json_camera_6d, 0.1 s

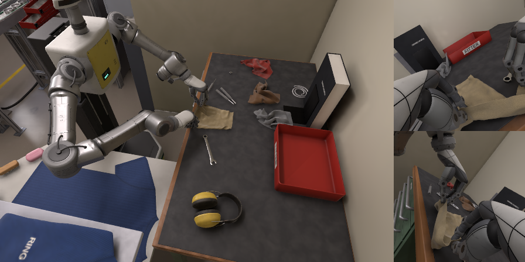R -32 -26 1085, 26 40 88, 70 -71 11, 0, tips 18 48 132, 24 60 135, 7 57 134, -11 55 131. L 15 -143 1166, 10 75 66, -94 -14 31, 0, tips 18 -46 133, 25 -59 135, 6 -58 134, -11 -54 132. Base. Camera 1820, -1 -62 -78
{"right": {"position": [-0.032, -0.026, 1.085], "rotation": [-0.664, -0.585, 0.465, 0.700, -0.705, 0.112], "gripper": 0.000, "thumb": [0.018, 0.048, 0.132], "index": [0.024, 0.060, 0.135], "middle": [0.007, 0.057, 0.134], "ring": [-0.011, 0.055, 0.131]}, "left": {"position": [0.015, -0.143, 1.166], "rotation": [-0.320, 0.649, -0.690, -0.942, -0.139, 0.306], "gripper": 0.000, "thumb": [0.018, -0.046, 0.133], "index": [0.025, -0.059, 0.135], "middle": [0.006, -0.058, 0.134], "ring": [-0.011, -0.054, 0.132]}, "base": [0.000, 0.000, 0.000]}

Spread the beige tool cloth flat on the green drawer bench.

{"right": {"position": [-0.026, -0.032, 1.080], "rotation": [-0.610, -0.629, 0.482, 0.743, -0.665, 0.074], "gripper": 0.000, "thumb": [0.018, 0.055, 0.129], "index": [0.023, 0.053, 0.133], "middle": [0.006, 0.057, 0.133], "ring": [-0.011, 0.054, 0.131]}, "left": {"position": [0.022, -0.152, 1.162], "rotation": [-0.298, 0.653, -0.696, -0.946, -0.103, 0.309], "gripper": 0.000, "thumb": [0.018, -0.055, 0.130], "index": [0.023, -0.050, 0.132], "middle": [0.006, -0.055, 0.133], "ring": [-0.011, -0.053, 0.132]}, "base": [0.000, 0.000, 0.000]}
